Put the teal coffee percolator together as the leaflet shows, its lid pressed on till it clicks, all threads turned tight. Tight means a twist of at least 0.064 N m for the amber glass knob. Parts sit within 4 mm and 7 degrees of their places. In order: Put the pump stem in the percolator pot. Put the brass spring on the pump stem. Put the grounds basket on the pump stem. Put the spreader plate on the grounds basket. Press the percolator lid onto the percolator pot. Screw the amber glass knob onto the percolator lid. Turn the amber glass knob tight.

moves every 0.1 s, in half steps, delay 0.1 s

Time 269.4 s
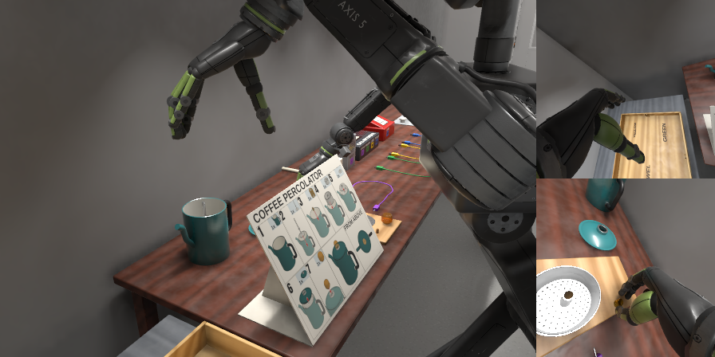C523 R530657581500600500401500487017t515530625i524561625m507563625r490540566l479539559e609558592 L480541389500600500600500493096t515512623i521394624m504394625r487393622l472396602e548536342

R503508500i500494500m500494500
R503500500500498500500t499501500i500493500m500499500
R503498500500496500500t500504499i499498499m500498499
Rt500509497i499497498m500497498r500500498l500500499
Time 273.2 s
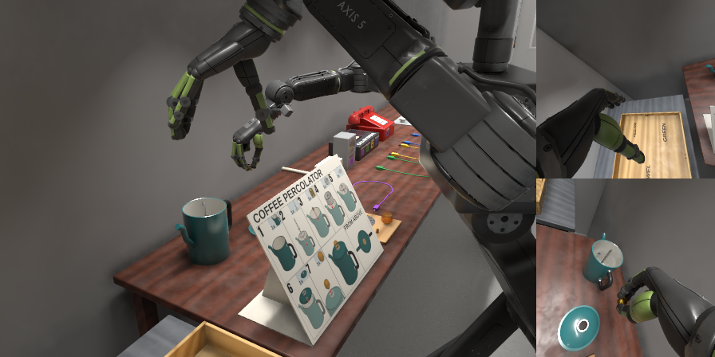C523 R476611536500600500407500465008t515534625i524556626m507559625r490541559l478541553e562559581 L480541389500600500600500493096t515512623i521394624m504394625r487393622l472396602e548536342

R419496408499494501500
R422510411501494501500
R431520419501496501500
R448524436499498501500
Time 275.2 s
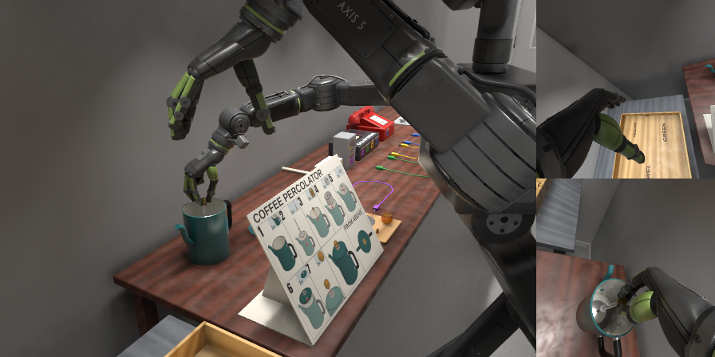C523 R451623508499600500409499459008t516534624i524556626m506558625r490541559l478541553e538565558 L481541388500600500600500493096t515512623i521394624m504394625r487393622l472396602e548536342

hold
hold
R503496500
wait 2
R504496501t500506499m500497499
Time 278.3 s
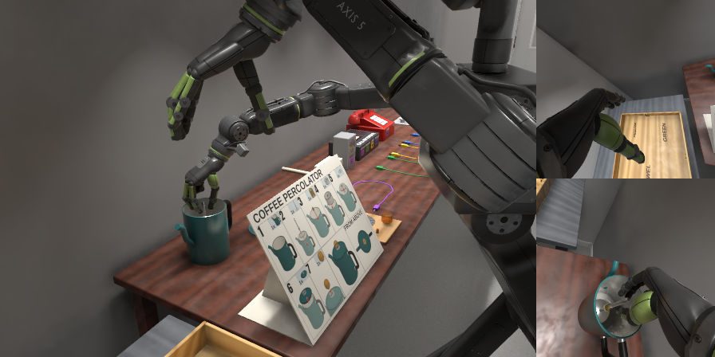C523 R451625508500600499410500457024t514527625i524565626m506567625r490541561l478540555e538567558 L481541388500600500600500493096t515512623i521394624m504394625r487393622l472396602e548536342

R527438518r500499504l501499503
R550438532500502500500t501501500
R579444551r500500502
R600456566l500500501
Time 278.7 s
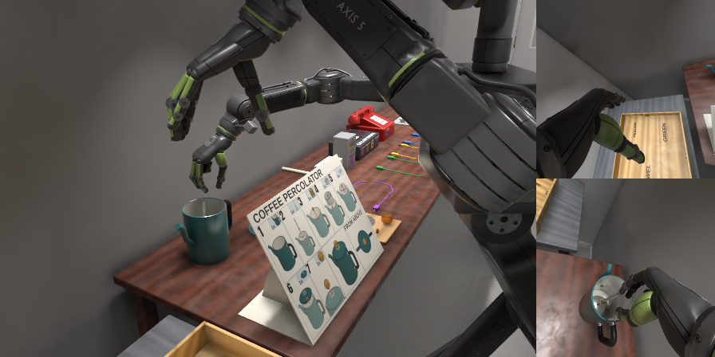C523 R461612515500600499409499458024t515527625i524566626m506566625r490540565l479539558e547561569 L480541388500600500600500493096t515512623i521394624m504394625r487393622l472396602e548536341

R612478571l500500501e598486580
R616494570e607492573
R614512569e614500563
R616524567e617500552
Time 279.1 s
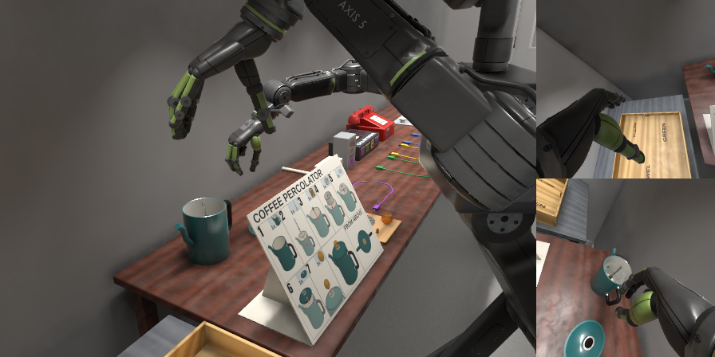C523 R486611530499600499409499458024t515528625i524566626m506566625r490540566l479538559e570559585 L481540389500600500600500493096t515512623i521394624m504394625r487393622l472396602e548536341

R614534566e620498540
R614542563e622498529
R610548559
R610556559501500499500
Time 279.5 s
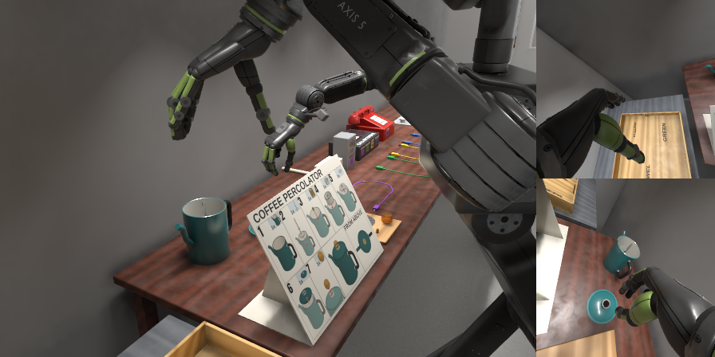C523 R510619544500600499409499458024t515528625i524566626m506566625r490540566l479538559e597558592 L481540389500600500600500493096t515512623i521394624m504394625r487393622l472396602e548536342

R607560553501502499500
R604564550
R601568548500502500500
R593568542500502500500
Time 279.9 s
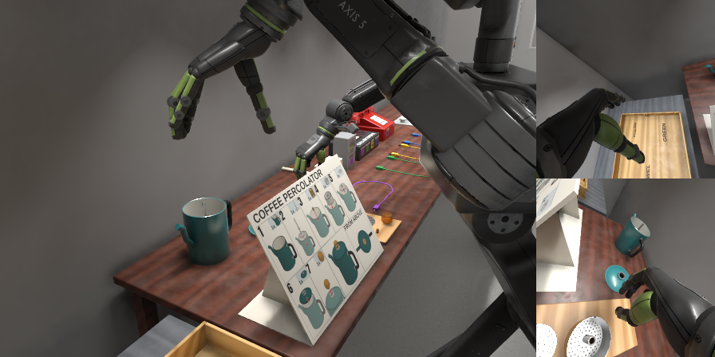C523 R533634555499600499409499460024t515528625i524566626m506566625r490540566l479538559e619553590 L481540389500600500600500493096t515512623i521394624m504394625r487393622l472396602e548536342

R573558531e542486491
R551542522
R526520511
hold
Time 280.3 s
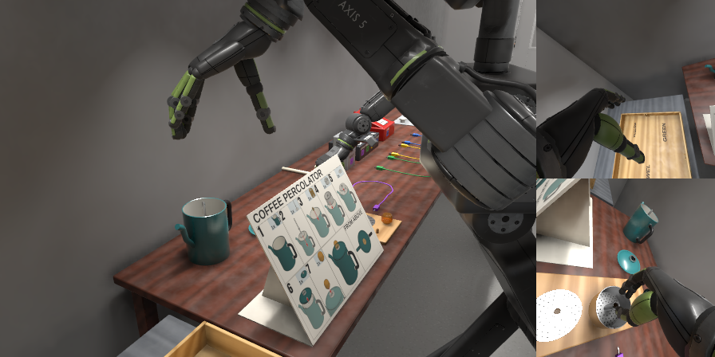C523 R544643560499600499408499460024t515528625i524566626m506566625r490540566l479538559e625551588 L481540389500600500600500493096t515512623i521394624m504394625r487393622l472396602e548536342

hold
R500498497
hold
hold
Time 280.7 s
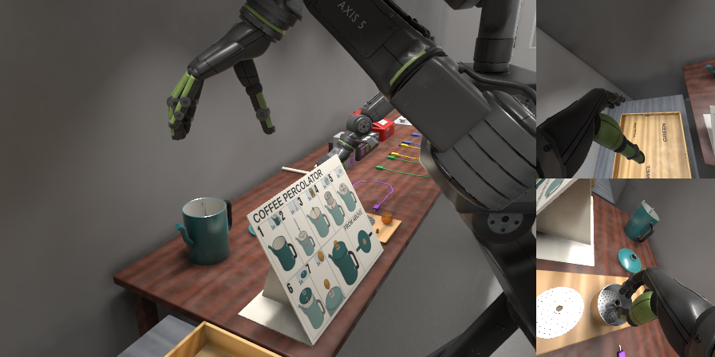C523 R544644560500600499408499460024t515528625i524566626m506566625r490540566l479538559e624551588 L481540389500600500600500493096t515512623i521394624m504394625r487393622l472396602e548536342

hold
hold
hold
R500498497
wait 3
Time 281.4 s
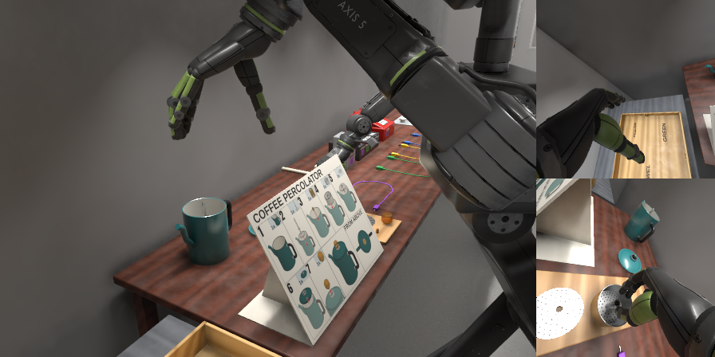C523 R544644560500600499408500460024t515528625i524566626m506566625r490540566l479538559e624551589 L481540389500600500600500493096t515512623i521394624m504394625r487393622l472396602e548536342

R504514499t500506500i500494500m500495500
R504530499
R501534499t500506500i500493500m500495500
R501528499t500506500i500493500m500495500
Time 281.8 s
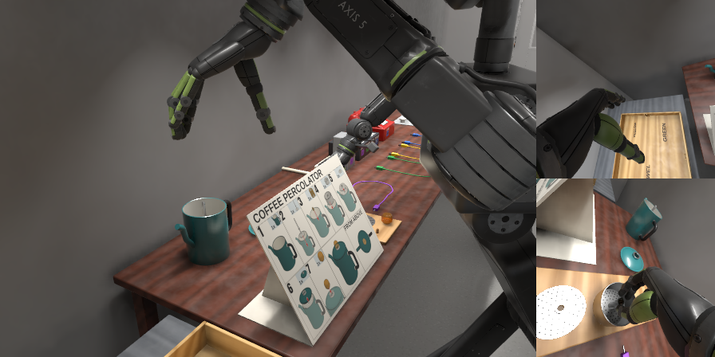C523 R544649560500600499408499460013t515533625i524560626m506561625r490540566l479538559e621553590 L481540389500600500600500493096t515512623i521394624m504394625r487393622l472396602e548536342

R501516499t500503500i500493500m500495500
R501504499500498500500t500500499i499493500m500499500
Rt500506498i499498499m500499499
R503500500500498500500t501511497i499497498m500497498r500500497l500501499
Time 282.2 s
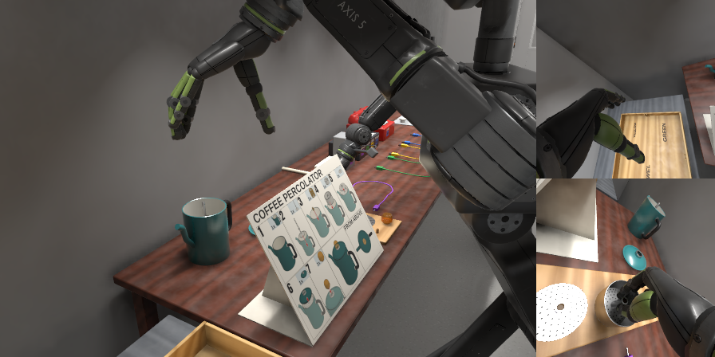C523 R544651560500600499409500459009t515534625i524555627m506559626r490540566l479538559e619553590 L481540389500600500600500493096t515512623i521394624m504394625r487393622l472396602e548536342

R503500500500496500500t501513497m500496498l501500497
Rt501509497m500497498r500500497l501501497
R501498499501498501500m500496498r500500497
R501498499501498501500r500500497l500500498
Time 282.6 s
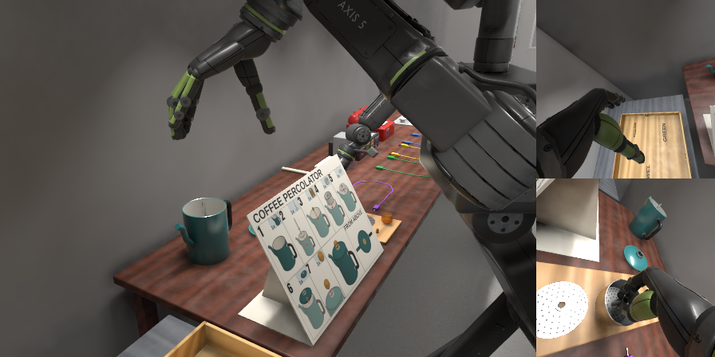C523 R544651560500600500410499457007t515536624i524557626m506560625r490540563l479539556e619553590 L481540389500600500600500493096t515512623i521394624m504394625r487393622l472396602e548536342

R501494499500498500500r500500497l500500498
R500488500i498495498r500500497l500500498
R503478500l500501498
R503468500r500501497l500501498
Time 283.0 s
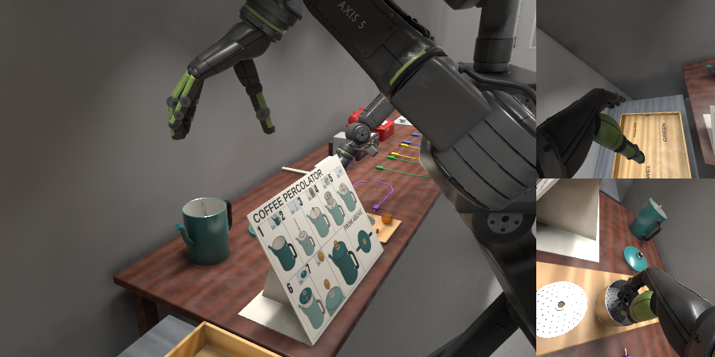C523 R544649560500600500410500457007t515536624i524556626m506560625r491540559l479540553e620552590 L480540389500600500600500493096t515512623i521394624m504394625r487393622l472396602e548536342

R501468499
R503472497t501509497l500501498
R501482499t501510497m500495498r499501499
Ri499494498l500501499
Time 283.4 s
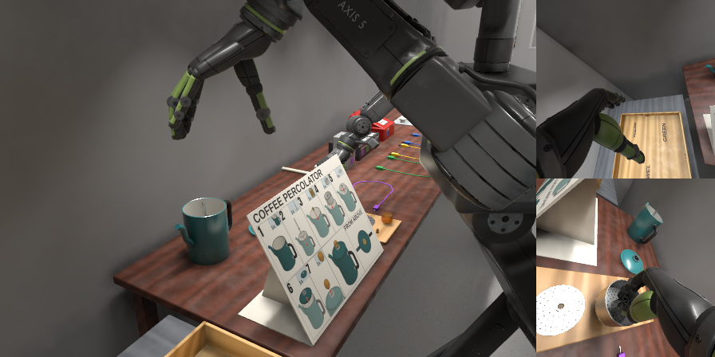C523 R544644560500600500410499456007t515536624i524557626m506560625r490541557l478541551e623551589 L481540389500600500600500493096t515512623i521394624m504394625r487393622l472396602e548536342

Rt501510497r499501499
Rr500502499
R499494499
R483480492
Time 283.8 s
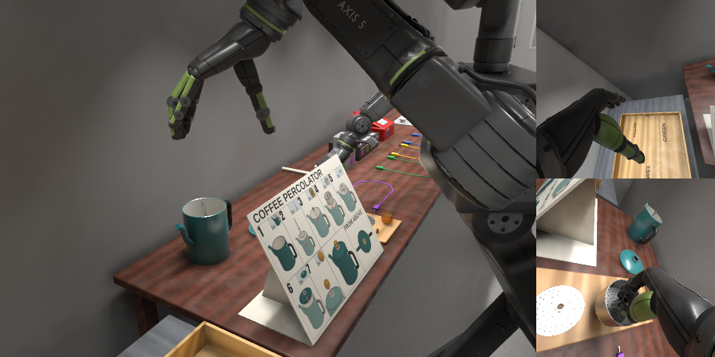C523 R544643560500600500410499457007t515536624i524556626m506560625r490543556l478542551e623551589 L481540389500600500600500493096t515512623i521394624m504394625r487393622l472396602e548536342

R464462482
R443442473
R426428465
R417422459
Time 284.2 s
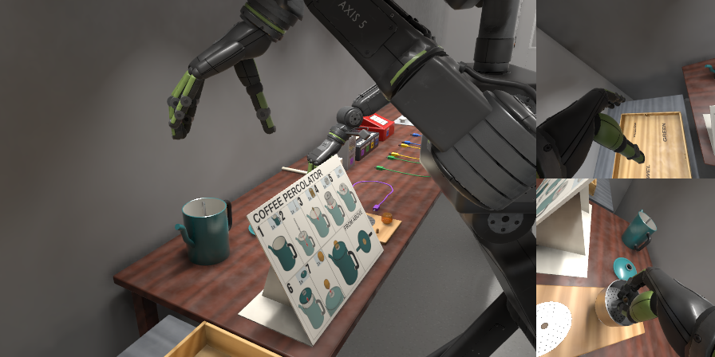C523 R532632555500600500410500456007t515536624i524556626m506560625r490543556l478542551e618553590 L481540389500600500600500493096t515512623i521394624m504394625r487393622l472396602e548536342

R414424456500502503500
R409426454
R409430451
R407434449
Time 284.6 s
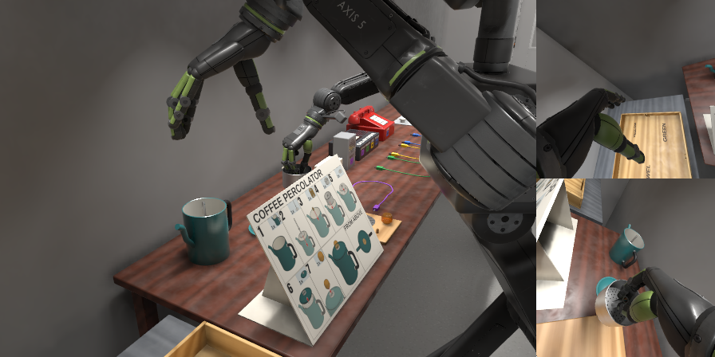C523 R512617545499600500410499457007t515536624i524556626m506560625r490543556l478542551e600558592 L480541389500600500600500493096t515512623i521394624m504394625r487393622l472396602e548536342

R407440447e389506488
R403446442500502503500e384496477
R401454441
R401464438
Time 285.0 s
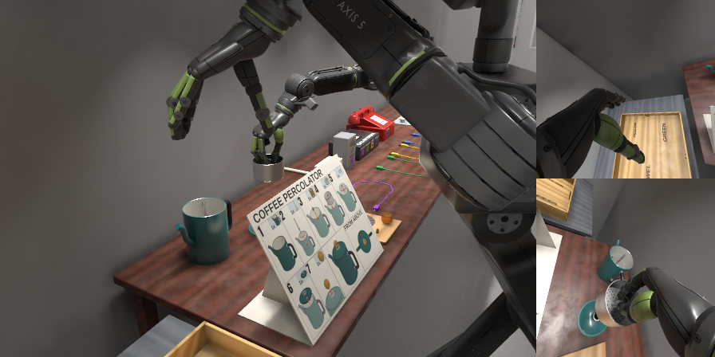C523 R490605533498600500409499458007t515536624i524556626m506560625r490543556l478542551e575558587 L480541389500600500600500493096t515512623i521394624m504394625r487393622l472396602e548536342

R401474435
R400488434500502503500
R400500434
R404516435e411506425
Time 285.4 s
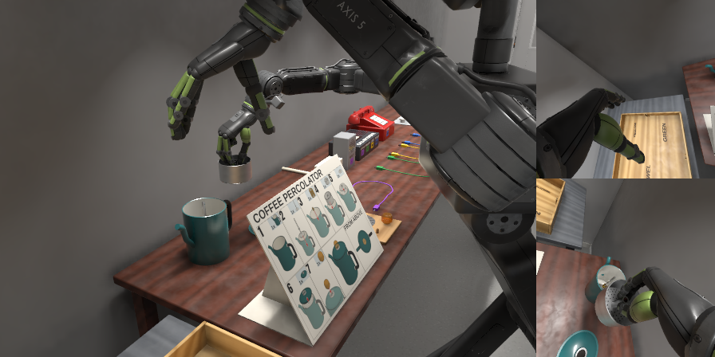C523 R467602519498600500409498458007t515536624i524556626m506560625r490543556l478542551e552559574 L480541389500600500600500493096t515512623i521394624m504394625r487393622l472396602e548536342

R415528441e421506424
R437532456
R460528472
R481516488
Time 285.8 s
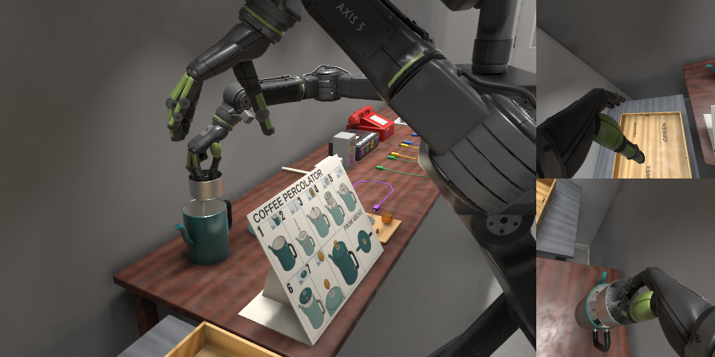C523 R452609508498600500409498458007t515536624i524556626m506560625r490543556l478542551e539561561 L480541388500600500600500493096t515512623i521394624m504394625r487393622l472396602e548536342

hold
hold
hold
hold
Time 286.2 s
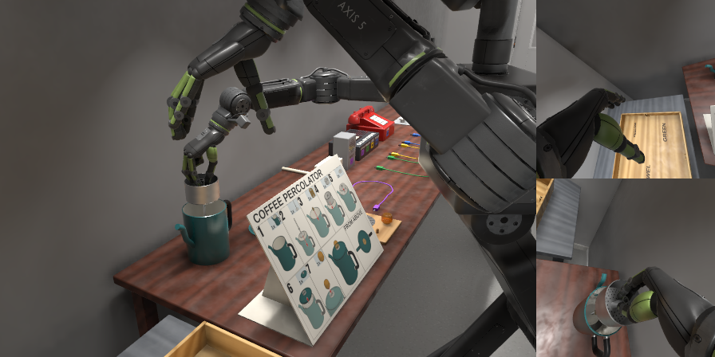C523 R452610508497600500409498459007t515536624i524556626m506560625r490543556l478542551e539561560 L481540388500600500600500493096t515512623i521394624m504394625r487393622l472396602e548536342

hold
R503498503
hold
R503498503
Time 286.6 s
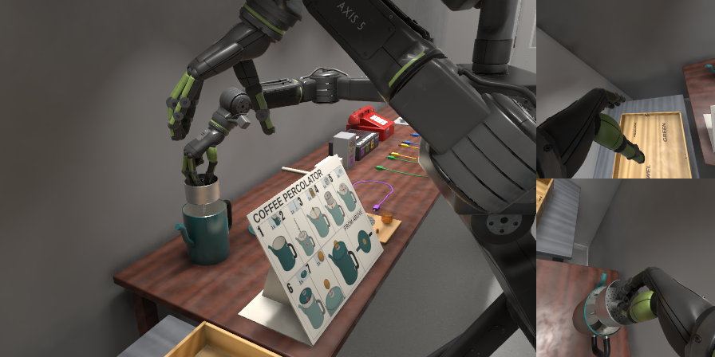C523 R452610508497600500409498459007t515536624i524556626m506560625r490543556l478542551e539561560 L480541388500600500600500493096t515512623i521394624m504394625r487393622l472396602e548536342

hold
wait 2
R501504501
R501510501
R503510500499500501500
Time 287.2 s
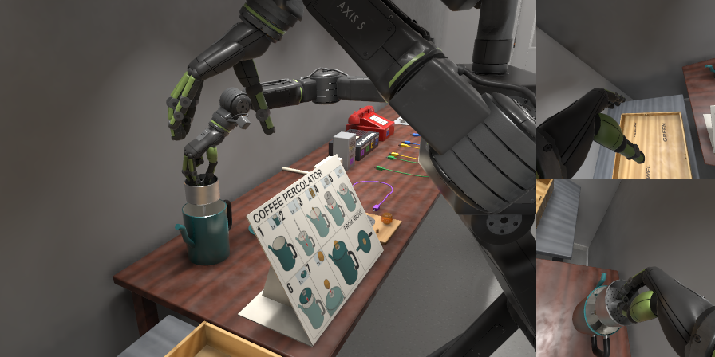C523 R451611508497600500409497459007t515536624i524556626m506560625r490543556l478542551e539562560 L481541388500600500600500493096t515512623i521394624m504394625r487393622l472396602e548536342

R504510501
R503514503
R501514501
R503508500
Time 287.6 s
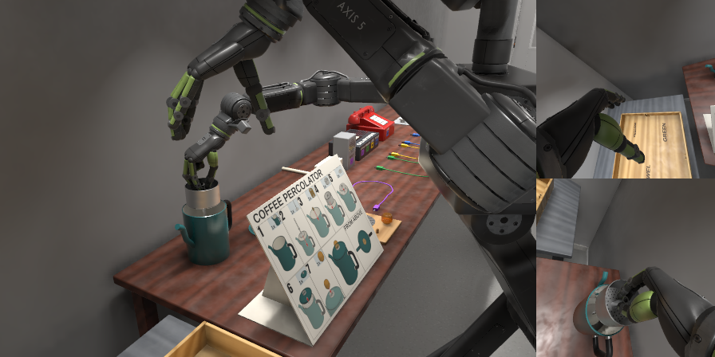C523 R451614508497600499409497459007t515536624i524556626m506560625r490543556l478542551e539564560 L481541388500600500600500493096t515512623i521394624m504394625r487393622l472396602e548536342

hold
hold
hold
hold
R501520501
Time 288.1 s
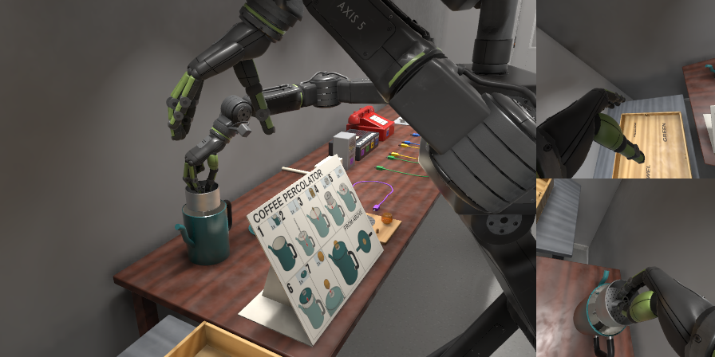C523 R451615508497600499409497459007t515536624i524556626m506560625r490543556l478542551e539564560 L481541388500600500600500493096t515512623i521394624m504394625r487393622l472396602e548536342

R501544501
R501558501
R501556501
R504554501
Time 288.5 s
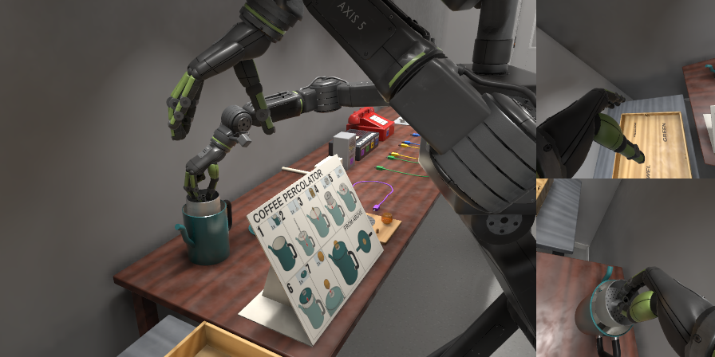C523 R451625508497600499409497459007t515536624i524556626m506560625r490543556l478542551e539570559 L480541388500600500600500493096t515512623i521394624m504394625r487393622l472396602e548536342

R504546501
R503526500
R501504501
hold
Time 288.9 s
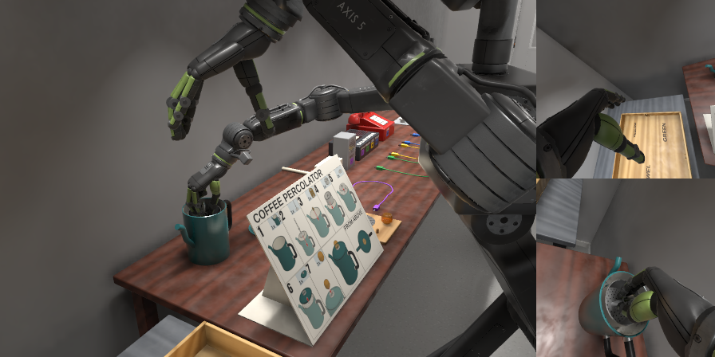C523 R451633508497600499409497459007t515536624i524556626m506560625r490543556l478542551e539573558 L481541388500600500600500493096t515512623i521394624m504394625r487393622l472396602e548536342

hold
Rt501507498i499496498
R503498500500498500500t500502499i500499499m500498499
Rt500499500i500501500m500501500
R503494500500498500500t500497500i500503500m500504500
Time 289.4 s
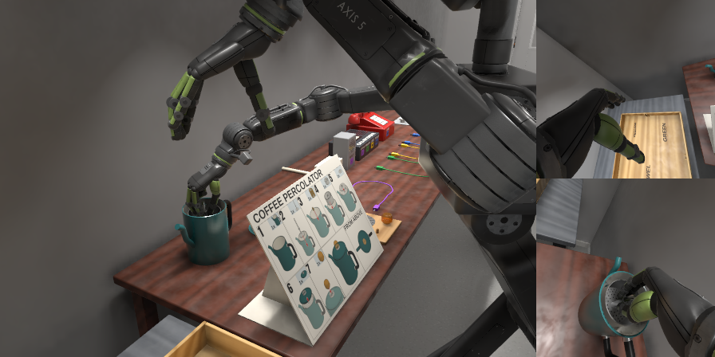C523 R451633508497600499409497458008t515535624i524557625m506560625r490543556l478542551e539573558 L481541388500600500600500493096t515512623i521394624m504394625r487393622l472396602e548536342

R503472500t500495500i500505500m500506500e499482501
R501446501t500491500i501512500m500510500r500498503l500499504e500470506
R503440503t500493500i500509500m500505500r500499503l500499503e497468506
R509444505i499505500r500498506l501498506e500474508
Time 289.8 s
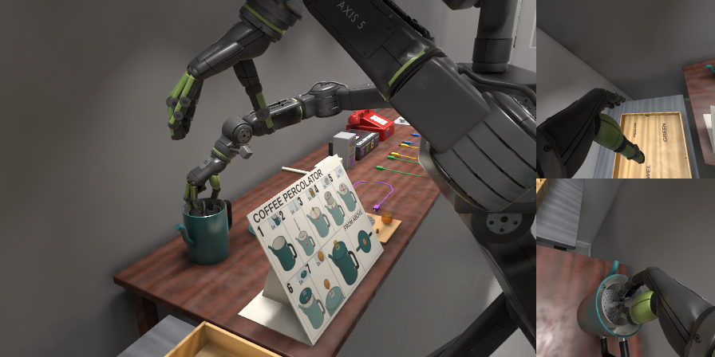C523 R451626508497600499410497457023t515529624i525565625m506568625r490542557l478541553e539568559 L480540388500600500600500493096t515512623i521394624m504394625r487393622l472396602e548536341

R526444516m500499500r500499504l500499503
R544440532500498500500l500500503
R569442552500496500500r500500502l500500502
R588450568500494500500r500500502
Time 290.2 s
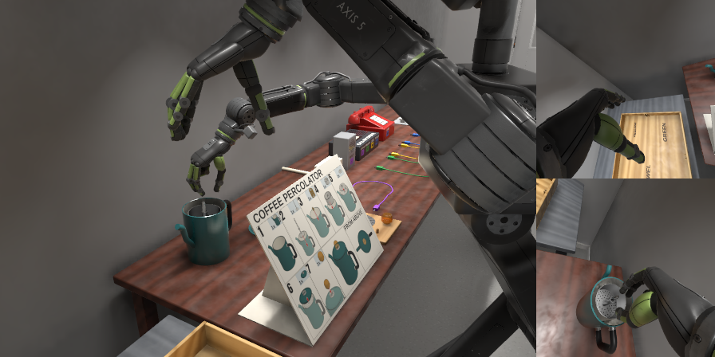C523 R458614513496600500410497456027t515526624i524568625m506568625r490541562l478540557e547562569 L480541388500600500600500493096t515512623i521394624m504394625r487393622l472396602e548536342

R600468575500490497500r500500502
R606486574500490497500r500500502l501500501
R607506570500490497500
R607516567500488497500r500500502l501500501
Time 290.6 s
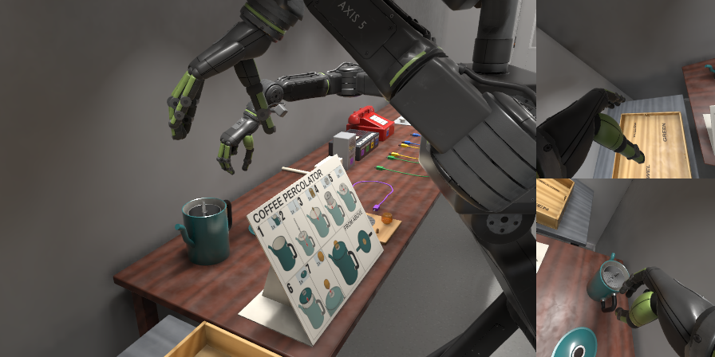C523 R480608529497600500413497451027t515526624i523568625m506568625r490541565l479539559e569561584 L481540389500600500600500493096t515512623i521394624m504394625r487393622l472396602e548536342

R610528562500486497500r500499501
R613538556500488497500
R611546546501488499500
R611550540501488499500
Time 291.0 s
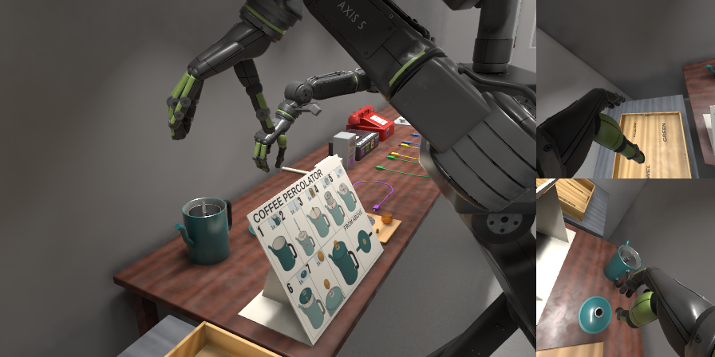C523 R503615542498600500418498443027t515526624i523568625m506568625r490540566l479539559e593560591 L481540389500600500600500493096t515512623i521394624m504394625r487393622l472396602e548536342

R611556535500488497500
R609558528500488497500
R609560516500488497500
R608564509500488500500e568478490
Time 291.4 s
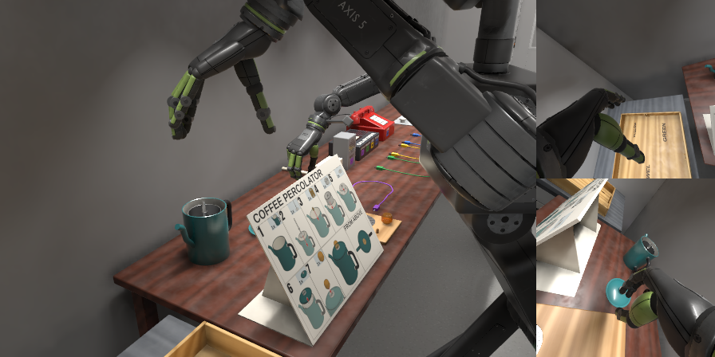C523 R528628549499600500423499436027t515526624i523568625m506568625r490540566l479539559e613554591 L481540389500600500600500493096t515512623i521394624m504394625r487393622l472396602e548536342

R609568502500490500500e563480489
R607566495501490499500e548486488
R603564485500490497500
R597562480500492497500
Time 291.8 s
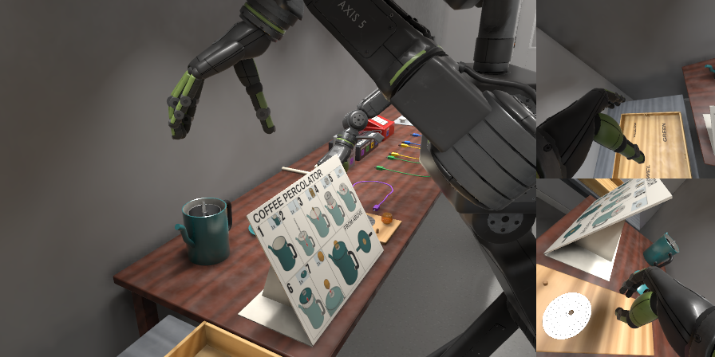C523 R551643548499600500428499430027t515526624i523568625m506568625r490540566l479539559e624550588 L481540389500600500600500493096t515512623i521394624m504394625r487393622l472396602e548536342

R575552480501494499500
R549536484
R524518490500498500500
R507504496
